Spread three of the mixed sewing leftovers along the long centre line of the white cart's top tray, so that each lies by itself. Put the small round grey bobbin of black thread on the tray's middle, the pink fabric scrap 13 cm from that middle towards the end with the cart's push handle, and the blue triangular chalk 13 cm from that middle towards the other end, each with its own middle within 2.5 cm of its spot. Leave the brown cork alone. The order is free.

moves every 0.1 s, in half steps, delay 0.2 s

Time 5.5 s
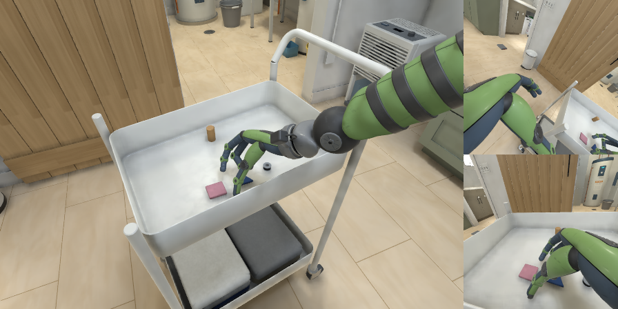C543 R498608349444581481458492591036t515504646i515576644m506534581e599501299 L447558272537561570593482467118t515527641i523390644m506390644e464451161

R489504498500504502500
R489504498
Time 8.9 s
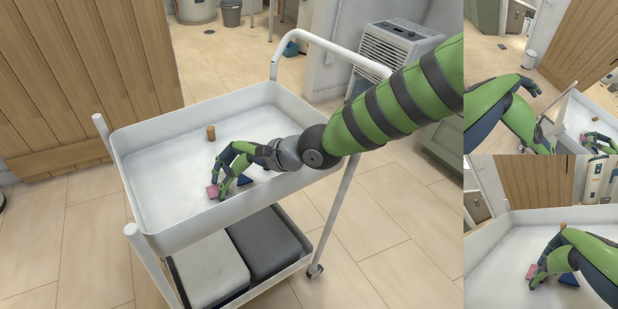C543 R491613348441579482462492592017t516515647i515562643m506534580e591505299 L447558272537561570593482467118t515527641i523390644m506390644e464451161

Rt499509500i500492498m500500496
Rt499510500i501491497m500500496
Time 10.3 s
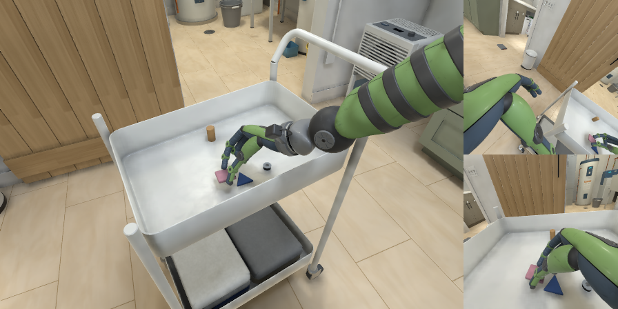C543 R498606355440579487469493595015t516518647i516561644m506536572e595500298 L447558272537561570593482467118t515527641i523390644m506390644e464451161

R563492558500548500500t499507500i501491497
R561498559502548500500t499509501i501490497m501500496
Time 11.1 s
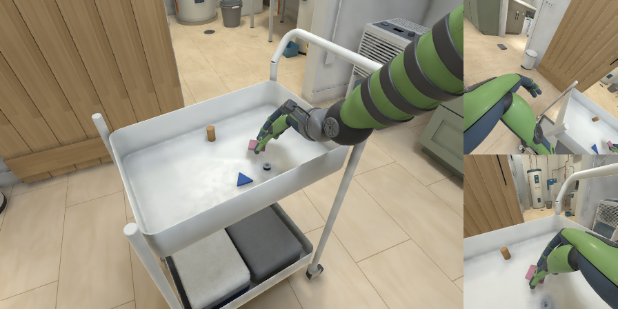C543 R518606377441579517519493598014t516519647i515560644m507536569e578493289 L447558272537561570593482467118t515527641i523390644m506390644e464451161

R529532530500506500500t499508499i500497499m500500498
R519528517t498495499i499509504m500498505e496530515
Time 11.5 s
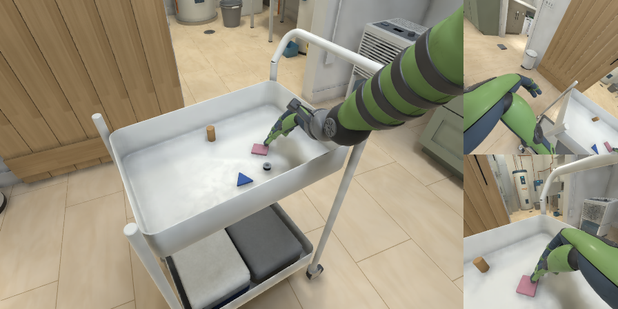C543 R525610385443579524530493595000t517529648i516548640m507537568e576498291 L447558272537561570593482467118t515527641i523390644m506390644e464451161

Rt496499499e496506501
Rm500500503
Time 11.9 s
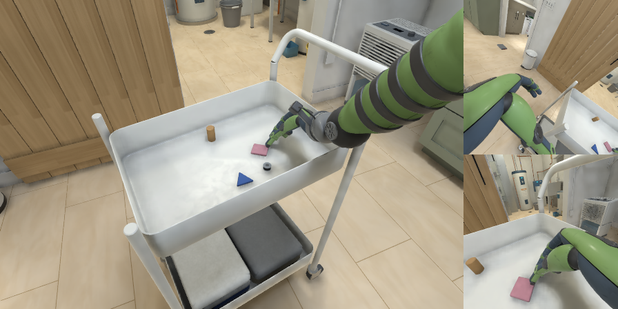C543 R526612386443578524530493595006t518525647i516557644m507534579e575500291 L447558271537561570593482467118t515527641i523390644m506390644e464451161

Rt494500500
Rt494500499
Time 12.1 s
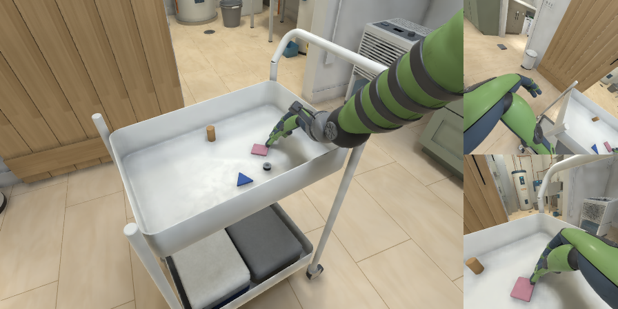C543 R526612386443578524530493595006t518525647i516557644m507534579e575500291 L447558271537561570593482467118t515527641i523390644m506390644e464451161

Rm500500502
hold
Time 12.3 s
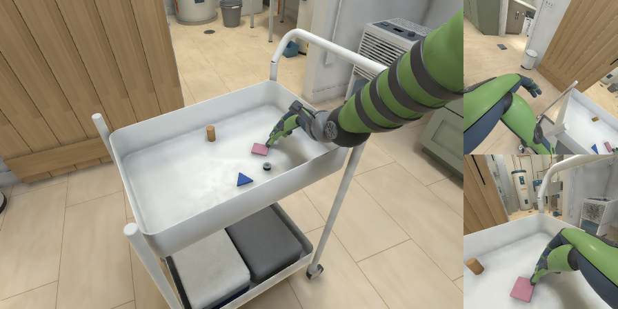C543 R526612386443578524530493595006t516524647i516557644m507534579e575500291 L447558272537561570593482467118t515527641i523390644m506390644e464451161

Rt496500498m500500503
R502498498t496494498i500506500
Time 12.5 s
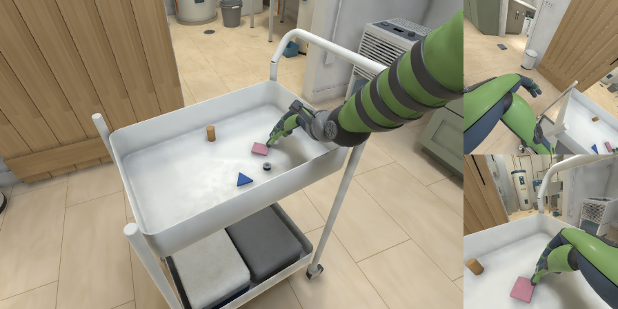C543 R526612386443578524530493595006t515525646i516557644m506534579e575499291 L447558272537561570593482467118t515527641i523390644m506390644e464451161

R501490496t496486498i499511500
R498478488500498498500t496476497i499516500m499500503
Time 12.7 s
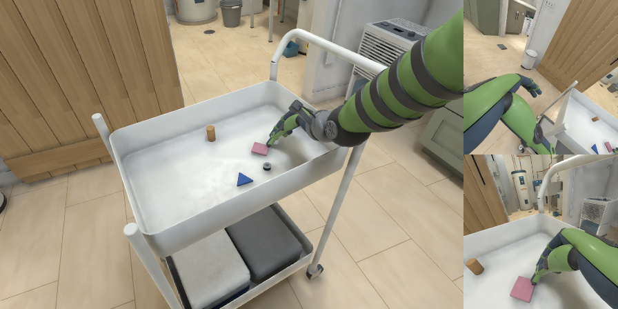C543 R526612386443578524530493595005t515525646i516557644m506534580e575499291 L447558272537561570593482467118t515527641i523390644m506390644e464451161

R492466477499496496500t497471495i500514500
R486466466499494496500t500482496
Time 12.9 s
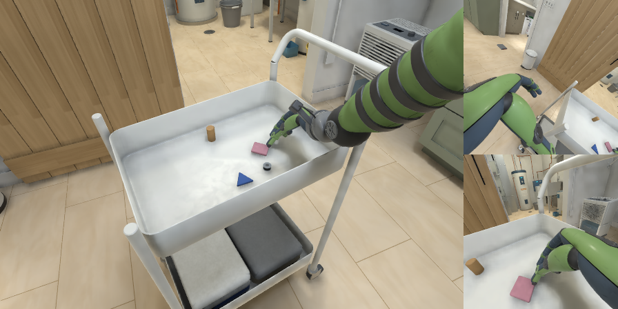C543 R526611386443578524530493595009t515524646i515562644m506534580e575499291 L447558272537561570593482467118t515527641i523390644m506390644e464451161

R483480458499494494500t502492497
R485500462t502498498
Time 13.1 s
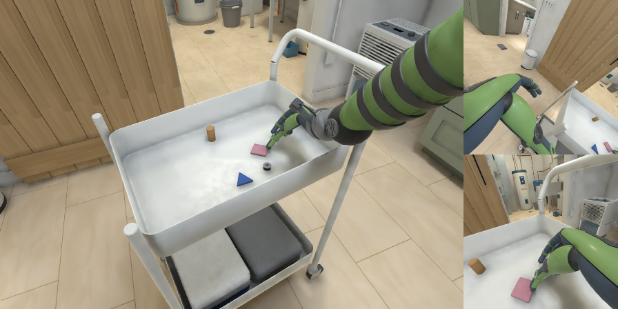C543 R525610385443579523529493595027t513511646i515572644m505533582e575497290 L447558272537561570593482467118t515527641i523390644m506390644e464451161

R489506471t501497498
R495508485500498498500
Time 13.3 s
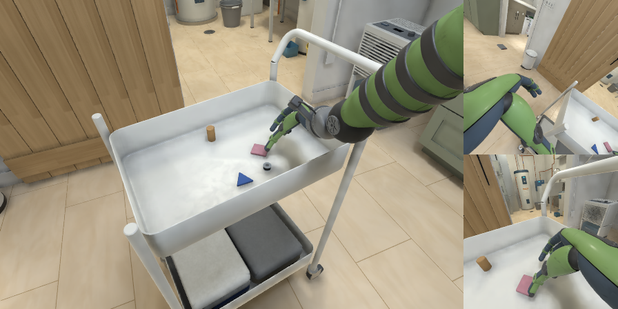C543 R524607382444580522528493596032t515507646i515576644m505534583e574494288 L447558272537561570593482467118t515527641i523390644m506390644e464451161

R499504492
R499502496m500500499
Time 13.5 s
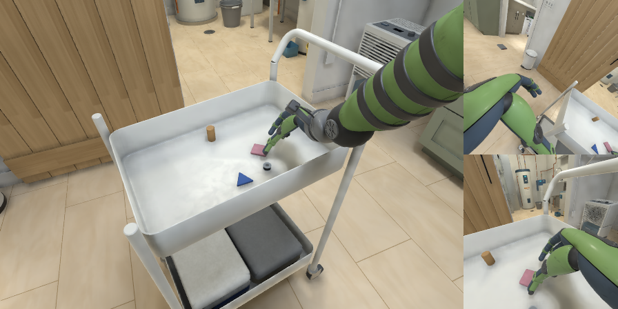C543 R523608379445580522527492596030t516509646i515576644m505534583e573493286 L447558272537561570593482467118t515527641i523390644m506390644e464451161

hold
Rt499496499
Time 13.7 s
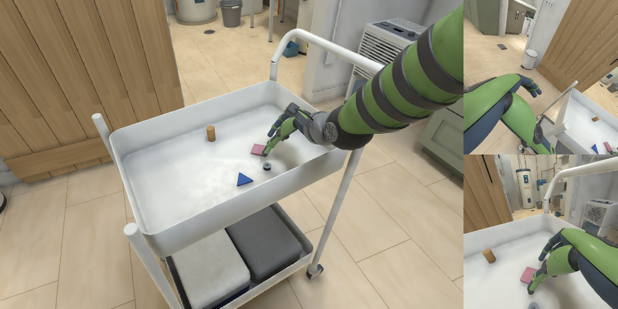C543 R523609378445581521526492596030t517509646i515576644m505534583e572493286 L447558272537561570593482467118t515527641i523390644m506390644e464451161

hold
hold
R500500500t499497499
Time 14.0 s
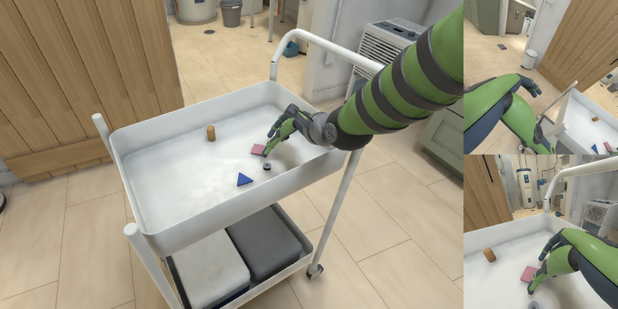C543 R523609378445581521526492596031t516509646i515576644m505534582e572494286 L447558272537561570593482467118t515527641i523390644m506390644e464451161

R496502501502502502500t499497500m501499499
R492504501
R490506502503504504500
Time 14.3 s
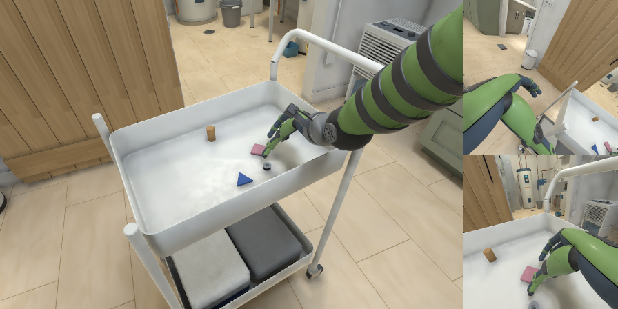C543 R522609378445581521526492596032t516507646i515576644m505534582e572494286 L447558272537561570593482467118t515527641i523390644m506390644e464451161

R488506504m501500499
R490508504501504504500
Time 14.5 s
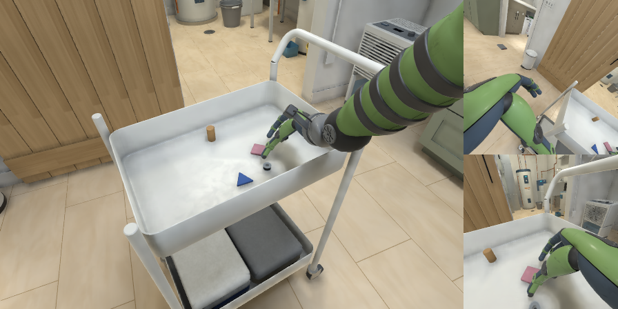C543 R522609378445580522527492596034t516505646i515576644m506533582e571494286 L447558272537561570593482467118t515527641i523390644m506390644e464451161

R488506504
R490506502
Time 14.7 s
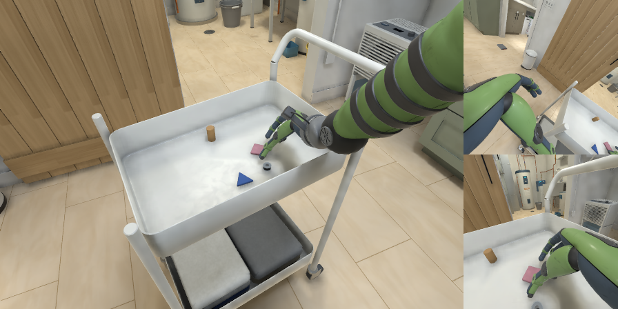C543 R521610378444580523528492596034t516505646i515576644m506533582e570495286 L447558272537561570593482467118t515527641i523390644m506390644e464451161

R490506502
R492508501500500502500
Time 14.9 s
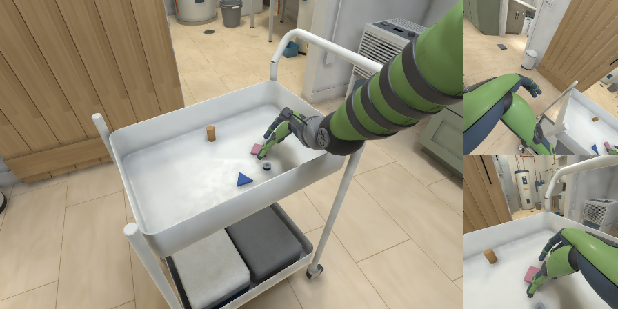C543 R520611379444579523529492595034t516505646i515576644m507533581e569496287 L447558272537561570593482467118t515527641i523390644m506390644e464451161

R494510501
R498510500
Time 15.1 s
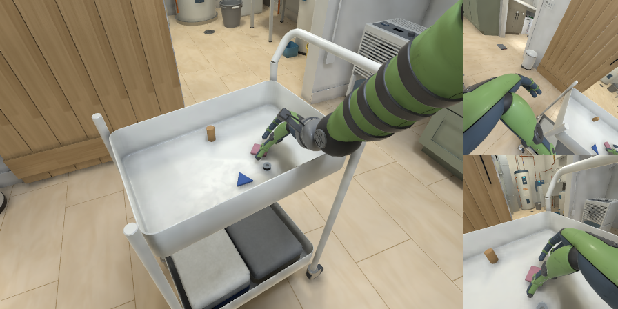C543 R519611379444579524529492595035t516505646i515576644m507533581e569497287 L447558272537561570593482467118t515527641i523390644m506390644e464451161

R500510500
R502510500
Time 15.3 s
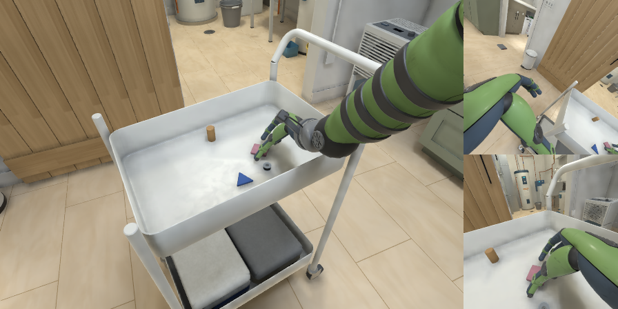C543 R518612379443579523529492595035t516505646i515576644m507533581e568498287 L447558272537561570593482467118t515527641i523390644m506390644e464451161

R502508500
hold
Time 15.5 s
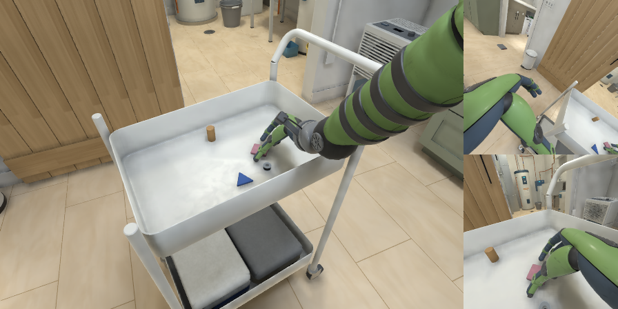C543 R518613379443579524529492595035t516505646i515576644m507533581e568499287 L447558272537561570593482467118t515527641i523390644m506390644e464451161

Rt498501500
R502498498
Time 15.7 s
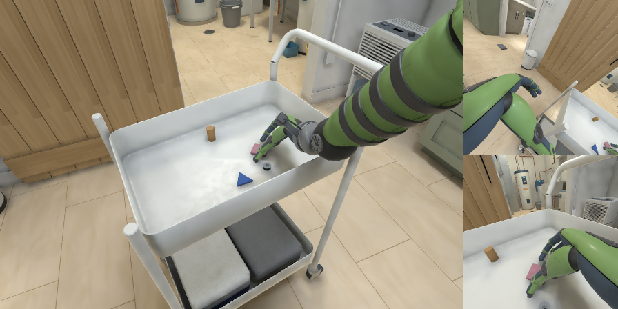C543 R518614380443579524529492595035t517505646i515576644m507533581e568499288 L447558272537561570593482467118t515527641i523390644m506390644e464451161

Rt497501500
hold
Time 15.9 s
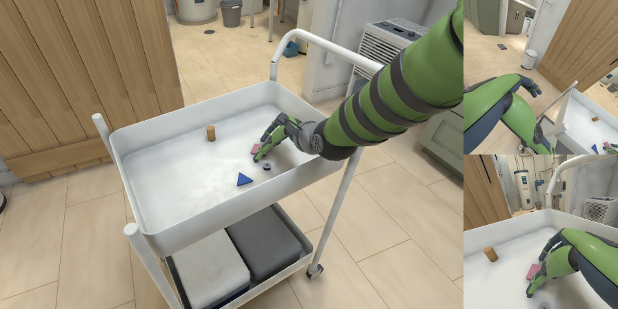C543 R518614380443579523529492595035t517504646i515576644m507533581e569499288 L447558272537561570593482467118t515527641i523390644m506390644e464451161

Rt496501500
hold
Rt496501499
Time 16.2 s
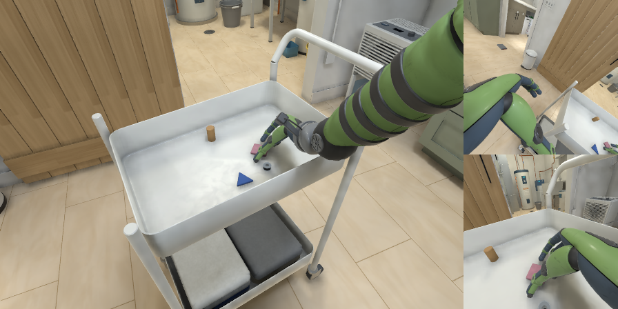C543 R518614379443579523529492595035t516505646i515576644m507533581e569499288 L447558272537561570593482467118t515527641i523390644m506390644e464451161

Rt498504500i500494500
Rt499510501i500489500
Rt499512501i500487500
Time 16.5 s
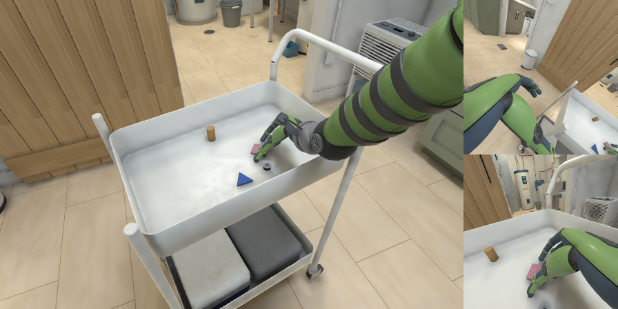C543 R518613379443579523529492595034t516505646i515576644m507534581e568499288 L447558272537561570593482467118t515527641i523390644m506390644e464451161

Rt499512501i500487500
Rt499512500i500494499
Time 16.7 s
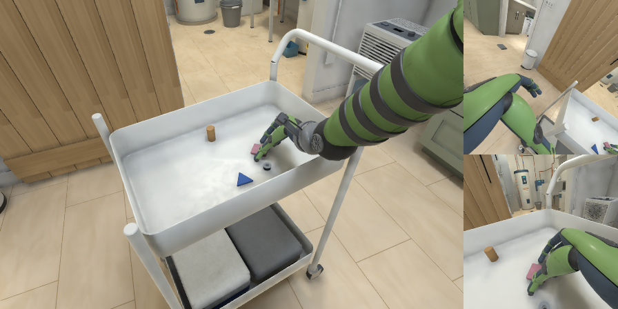C543 R518614379443579523529492595027t516509646i515568644m507534581e568499288 L447558272537561570593482467118t515527641i523390644m506390644e464451161

Rt498501500i500497499
Rt498505500i500494497m500499498
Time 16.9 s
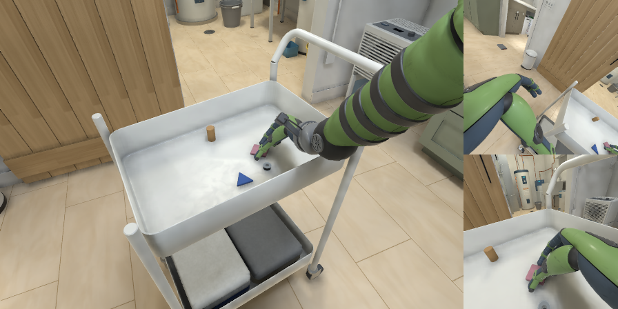C543 R518613379443579523529492595020t517513647i515563645m507535581e569499288 L447558272537561570593482467118t515527641i523390644m506390644e464451161

Rm500499496
Rt499507501i501492498m500500496
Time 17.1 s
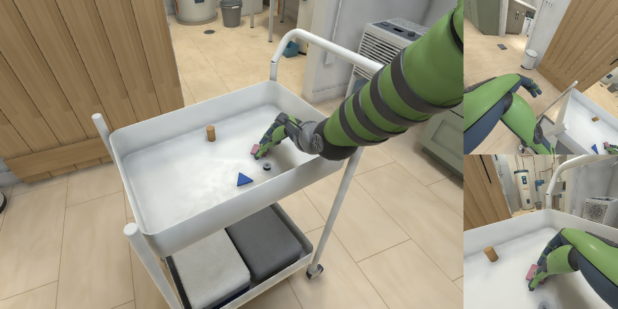C543 R518614379443579524529492595020t517514646i515564644m507535581e569499288 L447558272537561570593482467118t515527641i523390644m506390644e464451161

Rm500500496
Rm500500496
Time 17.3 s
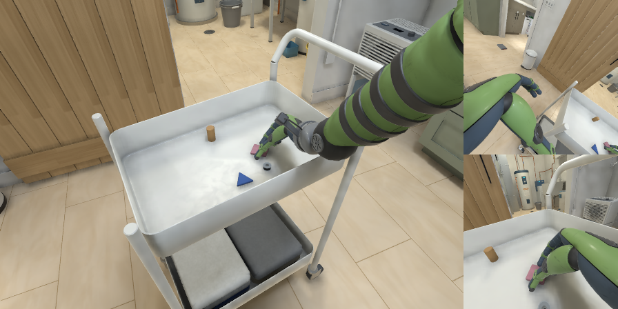C543 R518613380443579524529492595018t516514646i515561643m506535580e568499288 L447558272537561570593482467118t515527641i523390644m506390644e464451161

Rt499508501i500493498m500500496
hold
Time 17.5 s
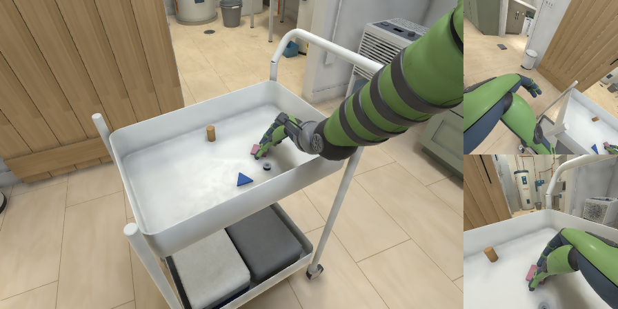C543 R518613380443579524529492595018t516515647i516560643m506535578e568499288 L447558272537561570593482467118t515527641i523390644m506390644e464451161

Rt499509500i500491497m501500496
R500500498t500510501i501490497m501500496
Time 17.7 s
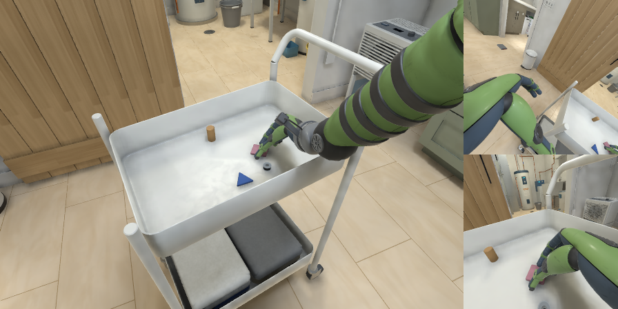C543 R518613380443579524529492595017t516515647i516560643m506535576e568499288 L447558272537561570593482467118t515527641i523390644m506390644e464451161

R502492500t500511500i501489496
R502482500t499512501i501488496m500500496
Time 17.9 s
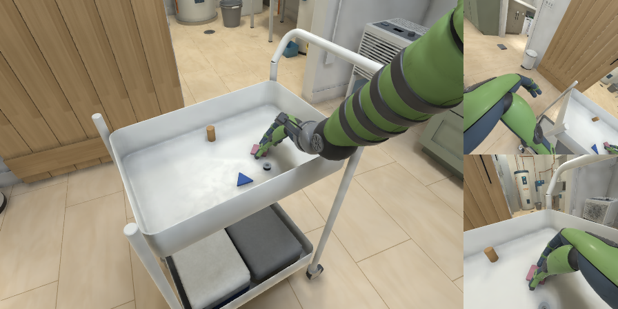C543 R518613380443579524529492595017t516516647i515560643m506536575e568499288 L447558272537561570593482467118t515527641i523390644m506390644e464451161

R509460507t499509501i501490497m500500496
R517444515t499505500i500494498
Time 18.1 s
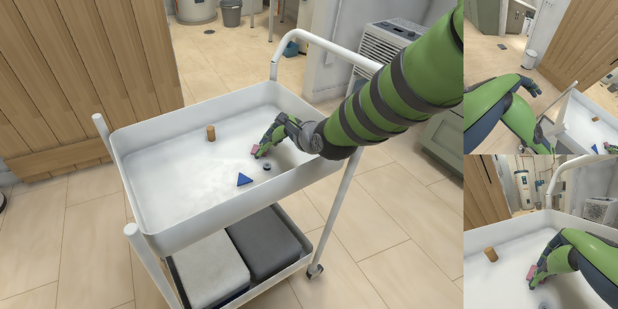C543 R518613379443579524529492595016t516517647i515560643m507536574e568499288 L447558272537561570593482467118t515527641i523390644m506390644e464451161

R531456527t500503500m500500496
R543484537
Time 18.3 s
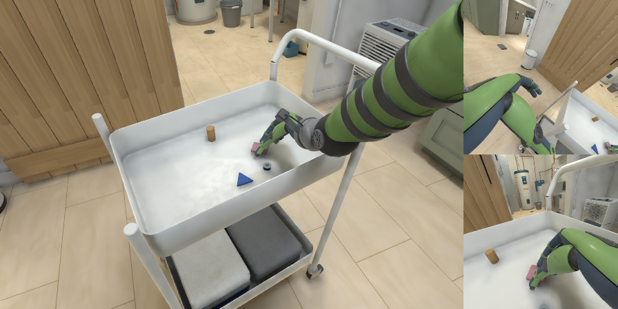C543 R519610380443579524529492595015t516517647i515559643m506536572e569498287 L447558272537561570593482467118t515527641i523390644m506390644e464451161

R540518536i501495499
R529538526m501499499
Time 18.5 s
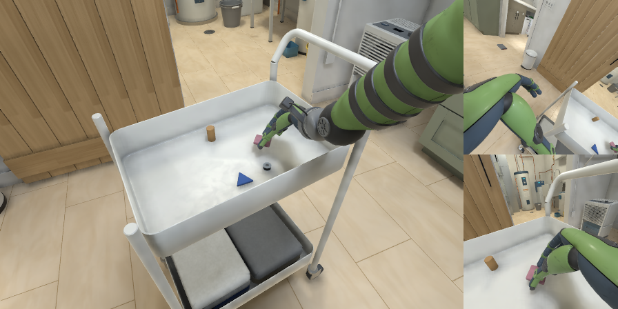C543 R521606382443579524529492595016t516516647i515559643m506536571e571495287 L447558271537561570593482467118t515527641i523390644m506390644e464451161

R514540512
R507532503
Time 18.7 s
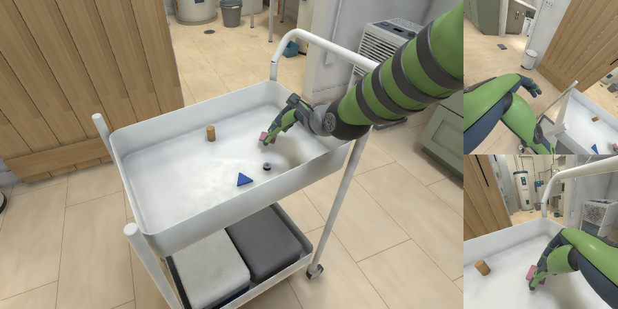C543 R524608386443579524529492595017t516516647i515559643m506536570e575496289 L447558272537561570593482467118t515527641i523390644m506390644e464451161

R504516501
hold
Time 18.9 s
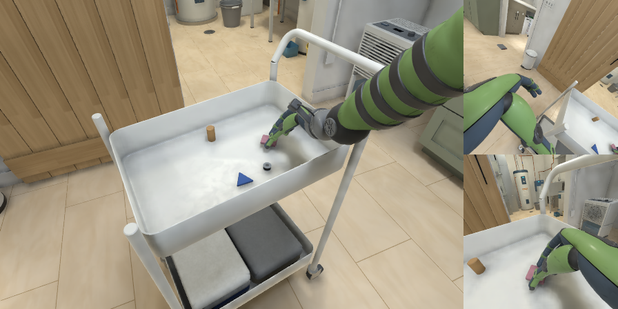C543 R525612387443579523529492595016t517516647i515559644m507536570e576499291 L447558272537561570593482467118t515527641i523390644m506390644e464451161

Rt498506500
Rt498507501i500494498m500500498
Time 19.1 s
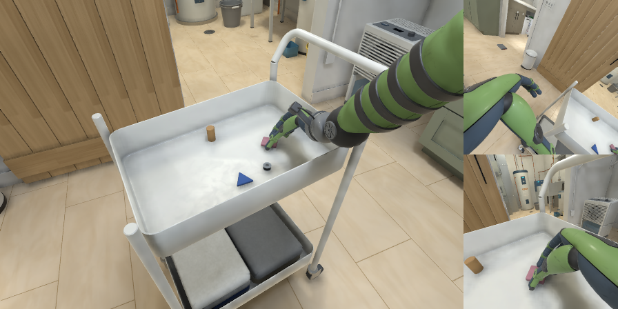C543 R525613387443579524529492595017t517516647i515559644m507536570e576501292 L447558272537561570593482467118t515527641i523390644m506390644e464451161

Rt499509501i501493498m500500497
Rt499510501i501492497
